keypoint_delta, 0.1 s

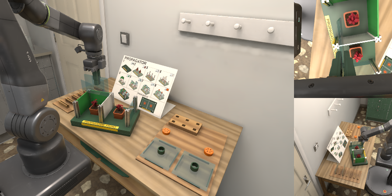R -226 349 748, -1 100 0, 31 0 95, 3. Base. Camera 600, 2 50 87, 100 -4 0

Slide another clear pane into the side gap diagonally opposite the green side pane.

R553503471505500503500500495 B500500500
